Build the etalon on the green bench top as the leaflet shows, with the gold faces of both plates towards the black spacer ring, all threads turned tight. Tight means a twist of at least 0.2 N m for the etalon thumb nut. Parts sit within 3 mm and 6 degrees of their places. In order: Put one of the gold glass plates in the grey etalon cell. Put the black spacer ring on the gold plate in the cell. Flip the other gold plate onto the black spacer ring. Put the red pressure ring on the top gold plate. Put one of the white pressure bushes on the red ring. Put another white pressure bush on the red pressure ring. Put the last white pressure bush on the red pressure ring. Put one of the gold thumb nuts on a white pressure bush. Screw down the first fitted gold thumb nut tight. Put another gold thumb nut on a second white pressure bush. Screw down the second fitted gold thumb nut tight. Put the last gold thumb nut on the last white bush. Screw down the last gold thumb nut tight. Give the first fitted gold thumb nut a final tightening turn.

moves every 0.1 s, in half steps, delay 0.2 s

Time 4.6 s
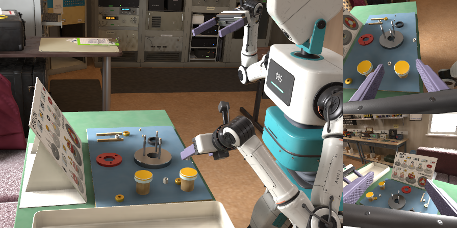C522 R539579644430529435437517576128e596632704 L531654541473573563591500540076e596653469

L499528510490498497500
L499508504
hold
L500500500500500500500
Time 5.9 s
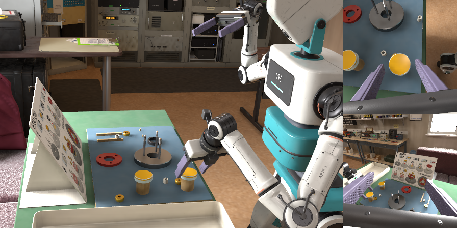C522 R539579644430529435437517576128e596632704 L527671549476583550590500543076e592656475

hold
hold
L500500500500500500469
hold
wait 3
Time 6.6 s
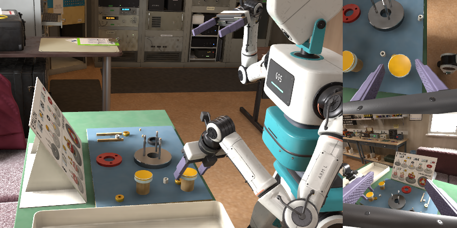C522 R539579644430529435437517576128e596632704 L526672550476584550590500543076e592656475

hold
hold
hold
L498488502
L497470506
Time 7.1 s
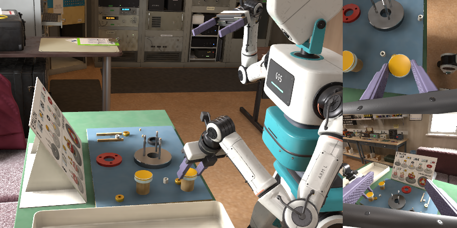C522 R539579644430529435437517576128e596632704 L526672550476584550590500543054e592656475

L487458522500494500500
L471460550500488500500e445494549
L460466569500484500500e436494568
L455470576500482500500e437490572
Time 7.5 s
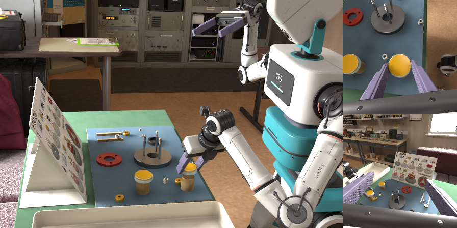C522 R539579644430529435437517576128e596632704 L524666553475584549589500546054e583654481

L453472578500480502500
L452474580502480502500
L453474578502480500500e446462555
L453476576502482500500e448456551
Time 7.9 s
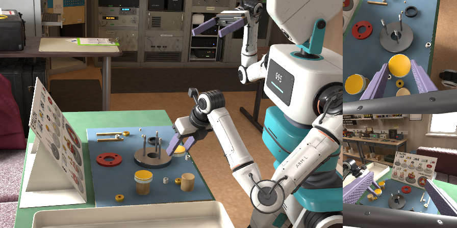C522 R539579644430529435437517576128e596632704 L514659570468584544581500558054e570650497

L459482565502486502500e464468552
L467494548502492502500e482484542
L478502527
hold
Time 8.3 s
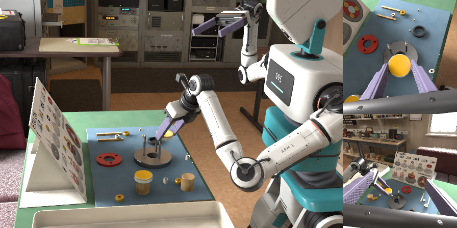C522 R539579644430529435437517576128e596632704 L504655586463584540574500568054e561643508

hold
L500500500
hold
L493500509
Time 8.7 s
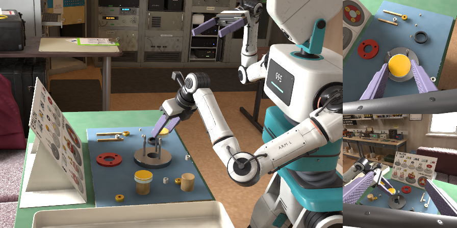C522 R539579644430529435437517576128e596632704 L503656588462583541573500568054e561643509

L479502521498498500500
L474508527
L479514523
L486516514
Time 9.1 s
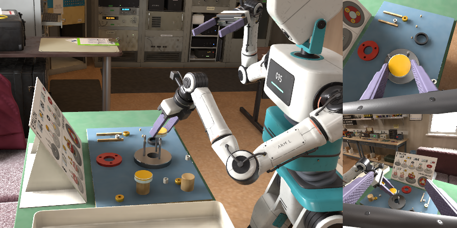C522 R539579644430529435437517576128e596632704 L499656591463584540573500568054e559640513

L495518505
L500516500
hold
L500500500
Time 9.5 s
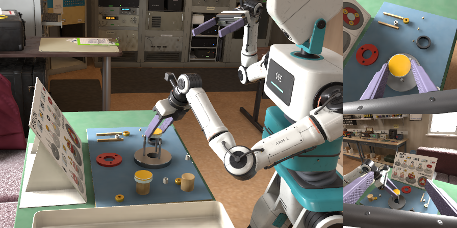C522 R539579644430529435437517576128e596632704 L497660594462584540573500569054e560641514

hold
hold
L500516500
L500536500
L500550500
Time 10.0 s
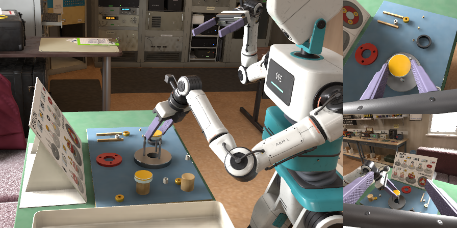C522 R539579644430529435437517576128e596632704 L497662594462584540573500569054e560642514

L500552500
L500552500
L500550498e520524499
L500538498
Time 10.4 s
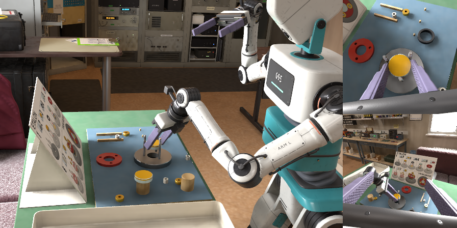C522 R539579644430529435437517576128e596632704 L497673594462584540573500569054e564646512

L502524500500500500520
hold
L500502500
hold
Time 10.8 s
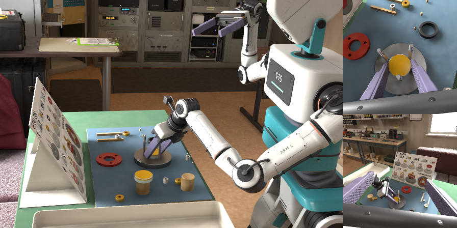C522 R539579644430529435437517576128e596632704 L497679594462584540573500569054e566649512

hold
hold
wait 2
L507482491
L515464478
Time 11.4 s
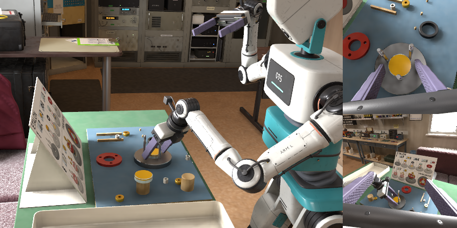C522 R539579644430529435437517576128e596632704 L497679594462584540573500569074e566649512

L518450458
L517450438502498500500
L509460419502496500500
L499474405502494500500e519504438
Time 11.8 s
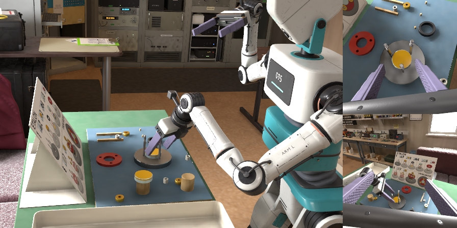C522 R539579644430529435437517576128e596632704 L501669585462583540572500569074e566648505

L494482400502494500500
L492484400502494502500
L492484400500494502500
L494486400500496500500
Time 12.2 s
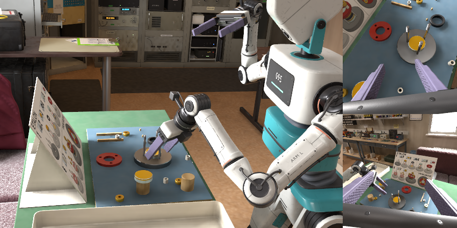C522 R539579644430529435437517576128e596632704 L500664563458582539569500572074e571649490

L494484402502494500500
L493486408502494502500e531494454
L489500436
L484514468500498500500
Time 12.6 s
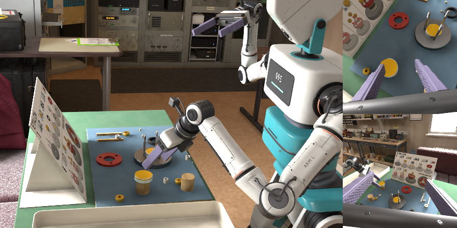C522 R539579644430529435437517576128e596632704 L498661542456581539566500575074e578647477

L488512488
L497506495
hold
hold
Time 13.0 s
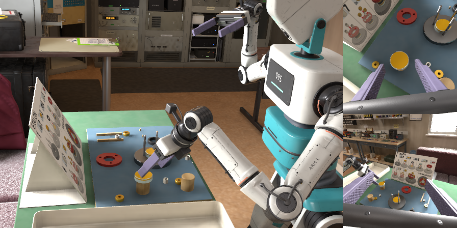C522 R539579644430529435437517576128e596632704 L496663537456581539565500576074e580647475

hold
R498502500
R490506501500502498500
R480514501501502494500
R471522502499504492500e492504497
R461530505499506490500e489508494
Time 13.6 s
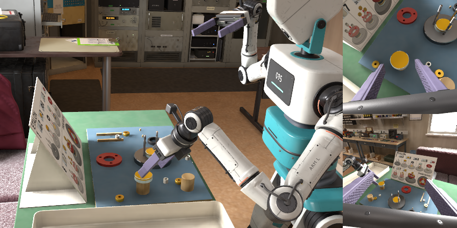C522 R537580644429530436438518576128e596632704 L496663537456581538565500576074e580647475

R453540503502506488500e491508495
R447550501502506484500e491508495
R441560500503508482500e489508492
R439570500504508482500e489510490
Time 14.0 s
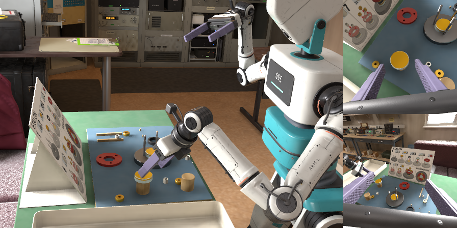C522 R528588645430537439443523579128e594634703 L496663537456581538565500576074e580647475

R440580496509508481500e487512490
R443590492511510479500e485512490
R445600490513508480500e487514490
R451606487515506480500e488516488
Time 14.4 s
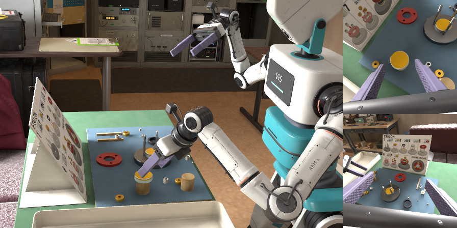C522 R514604644433550445451527583128e591636701 L496663537455581538565500576074e580647475

R458610484517506480500e488516488
R466612483519504482500e488514488
R474612482520502485500e490516488
R482608481520502485500e490514488
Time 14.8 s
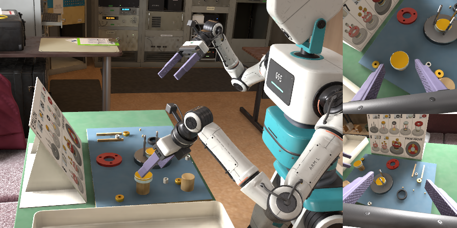C522 R504628641440566454459524588128e588639699 L496663537455581538565500576074e580647475

R491602481520500487500e490512486
R497596481520498489500e492512487
R501586482519496491500e491512489
R504576484517496492500e491510491
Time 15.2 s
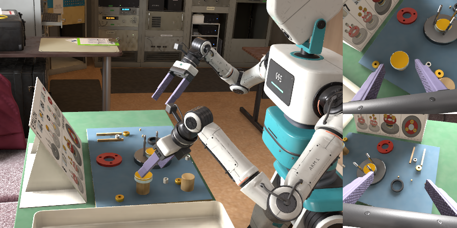C522 R501652637448578466461514591128e586642696 L496663537456581538565500576074e580647475

R508566487515496494500e495506493
R508554489513496496500
R507542491511496495500
R505530493508496497500
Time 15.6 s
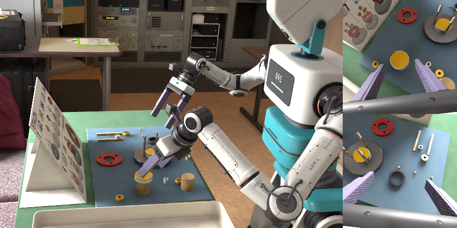C522 R502668633454585475459504591128e584643694 L496663537456581538565500576074e580647475

R503518494506498499500
R502508498
R502502500
hold
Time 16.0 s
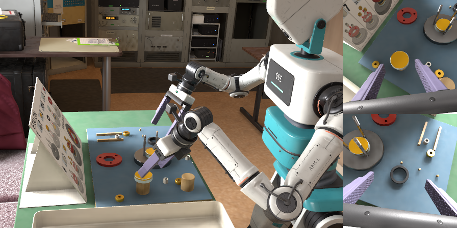C522 R502674632456587479457500590128e583644693 L496663537456581538565500576074e580647475

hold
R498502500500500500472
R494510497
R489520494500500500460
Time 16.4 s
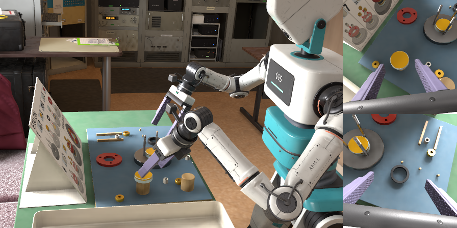C522 R502674632456587479457500590128e584645693 L496663537456581538565500576074e580647475

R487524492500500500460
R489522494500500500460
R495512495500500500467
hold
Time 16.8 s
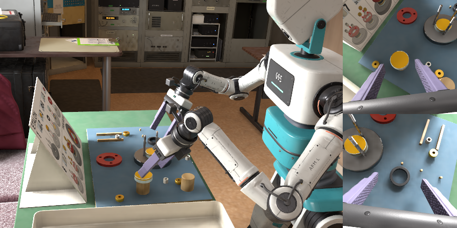C522 R500679631456587479457500590089e583647691 L496663537456581538565500576074e580647475

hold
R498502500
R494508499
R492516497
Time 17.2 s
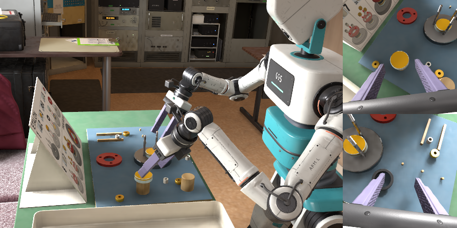C522 R500680630456587479457500590074e583647691 L496663537456581538565500576074e580647475

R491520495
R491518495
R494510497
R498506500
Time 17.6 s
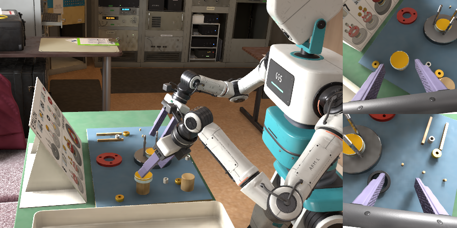C522 R498683629456587479457500590074e582648689 L496663537456581538565500576074e580647475

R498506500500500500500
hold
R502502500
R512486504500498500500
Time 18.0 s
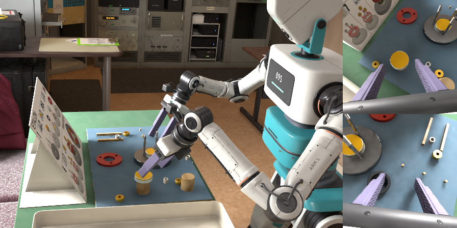C522 R498683629456587478456500590074e583648689 L496663537455581538565500576074e580647475

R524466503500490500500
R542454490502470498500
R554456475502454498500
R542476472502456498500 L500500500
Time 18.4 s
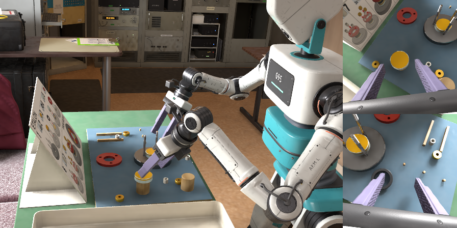C522 R503677629459587474447500585074e584644693 L496663537456581538565500576074e580647475

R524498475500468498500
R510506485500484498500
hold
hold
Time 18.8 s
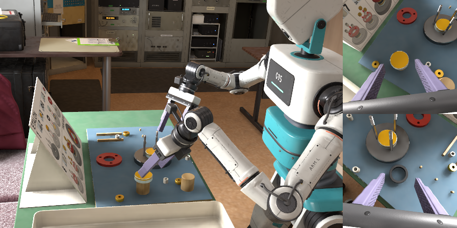C522 R509674624466588466428500570074e583641695 L496663537456581538565500576074e580647475

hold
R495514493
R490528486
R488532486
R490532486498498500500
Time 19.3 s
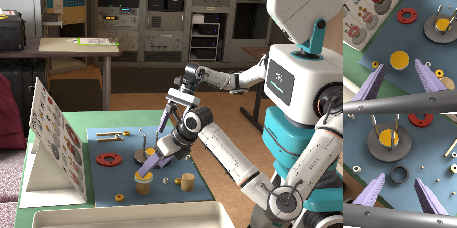C522 R509677623467588466428500569074e583643694 L496663537456581538565500576074e580647475

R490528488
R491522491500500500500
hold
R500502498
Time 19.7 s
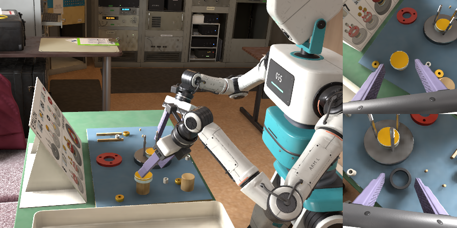C522 R506683620468588465427501569074e582646691 L496663537456581538565500576074e580647475

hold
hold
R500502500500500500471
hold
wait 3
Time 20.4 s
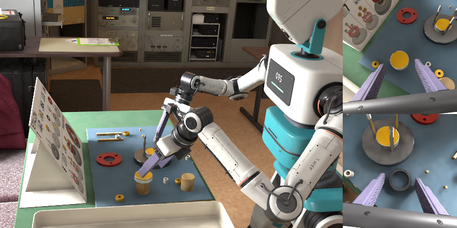C522 R506684620467588465428500569074e582646691 L496663537456581538565500576074e580647475

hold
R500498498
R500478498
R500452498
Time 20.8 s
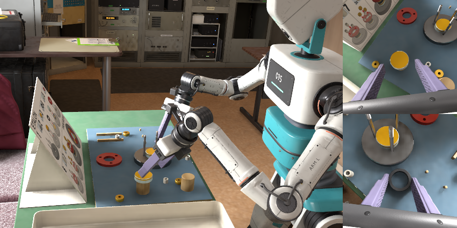C522 R506684620467588465428500569056e582646691 L496663537456581538565500576074e580647475

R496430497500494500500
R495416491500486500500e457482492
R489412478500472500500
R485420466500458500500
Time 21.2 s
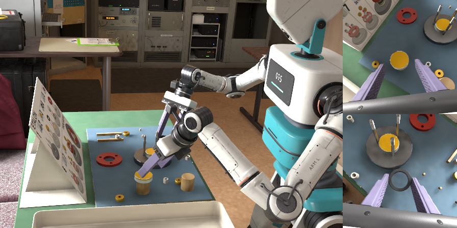C522 R506672619468588464425500566056e575642690 L496663537456581538565500576074e580647475

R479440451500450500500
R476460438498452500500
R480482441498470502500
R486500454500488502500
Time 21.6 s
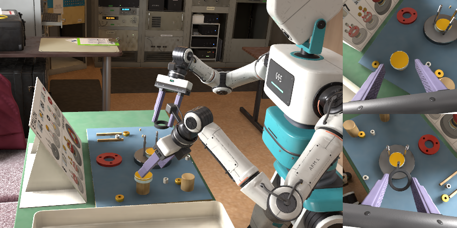C522 R503658612480588457410500543056e563638684 L496663537456581538565500576074e580647475

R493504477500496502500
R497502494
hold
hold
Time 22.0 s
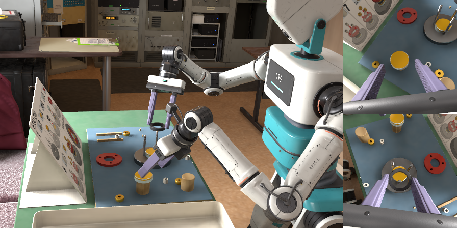C522 R499656602486588454404500529056e555638676 L496663537456581538565500576074e580647475

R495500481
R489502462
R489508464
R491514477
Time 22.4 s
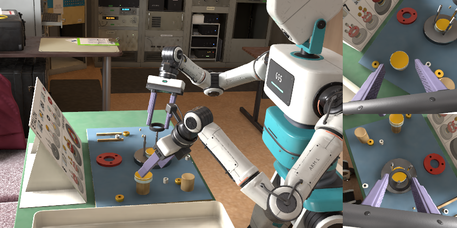C522 R499656599486588454404500529056e552638673 L496663537456581538565500576074e580647475

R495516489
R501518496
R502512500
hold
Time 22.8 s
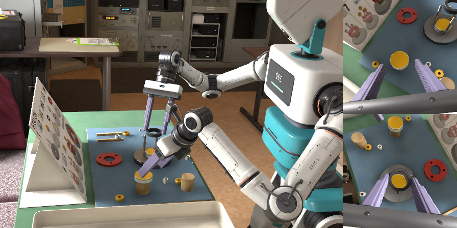C522 R497660594486588454404500529056e552639671 L496663537456581538565500576074e580647475

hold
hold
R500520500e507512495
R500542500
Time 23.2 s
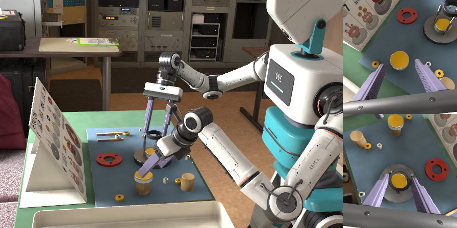C522 R497661594486588454404500529056e552639672 L496663537456581538565500576074e580647475

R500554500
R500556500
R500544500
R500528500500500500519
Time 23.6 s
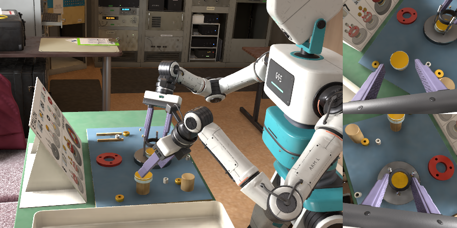C522 R497672594486588454404500529056e557644672 L496663537456581538565500576074e580647475

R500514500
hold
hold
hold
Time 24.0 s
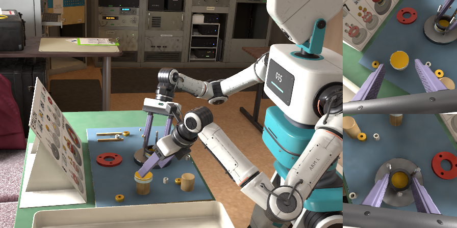C522 R497675594486588454404500529064e558645672 L496663537456581538565500576074e580647475

hold
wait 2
L491514507
L484528514
L482532516
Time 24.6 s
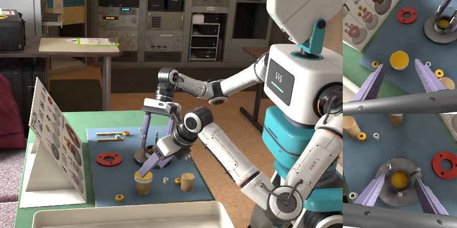C522 R497676594486588454404500529075e558645672 L496664538456581538565500576074e580647476

L484530514
L486526510
L489520509
L495510505
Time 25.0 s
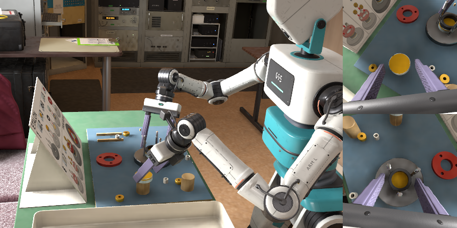C522 R497676594486588454404500529075e558645672 L492671541456581538565500576074e579649479

L500502502
hold
hold
R503478510 L500500500500500500471
R508452517496500499500
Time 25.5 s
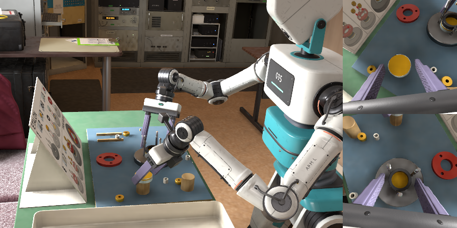C522 R497676594486588454404500529075e558645672 L491672541456581538565500576074e579649479

R515428506478498501500
R520412487459494502500e525508522
R521414467447492503500
R519420448437492503503
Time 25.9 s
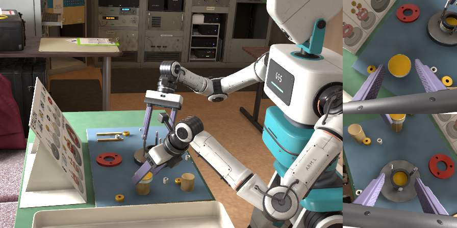C522 R500663596486582444404503528075e560644677 L491672541456581538565500576068e579649479

R520422442433490503500
R520422444433490505500
R520422444431492504500e542562447
R519420448431492502500e538564431 L498496500
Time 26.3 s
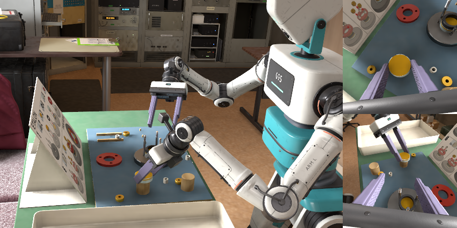C522 R504647586489552416402510519077e567651676 L491672542456581538565500576054e579649479

R521420450433492503500 L500476500
R521424454437492503500 L502450502504498499500
R514440456453494503500 L509430507519494491500
R506462458471498502500 L514424514536488485500
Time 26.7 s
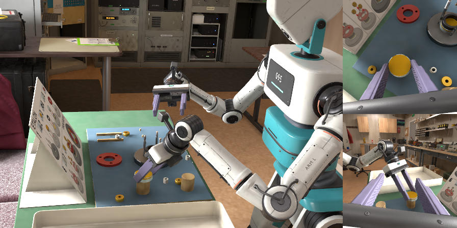C522 R508629575494503400401514507078e575663662 L491670542456581538565500576054e578649479

R504482474486498500500 L520436519549484479500e509514509
L523450521558482476500
R502500500500500500500 L521458521558482476500
L521460521558482476500
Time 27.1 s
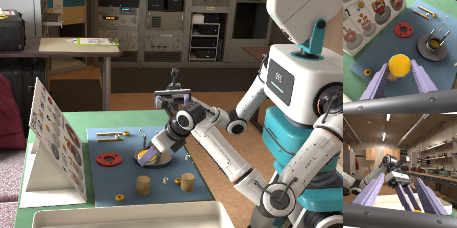C522 R510620567497478403401514500078e577668650 L495654545461572558555468577054e578649481

L522458519558480476500
L520456519558480476500
L518456517558482476500e541546536
L518456515558482476500
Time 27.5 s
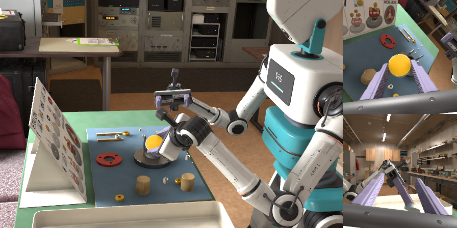C522 R510620567497478403401513500078e577668650 L500644549462547579534428560054e586658484

L518454515558482476500
L516454512558482478500
L516456512560480478500
L517456510560480476500e558538573
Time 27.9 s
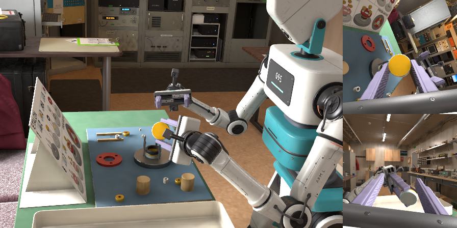C522 R510620567497478402401513500078e577668650 L504634552456517588512404524054e597667494

R500500500 L515456508558482476500e558530579
L515458508556484478500e556522579
L517456506543488484500e544512563
L517458508526492489500
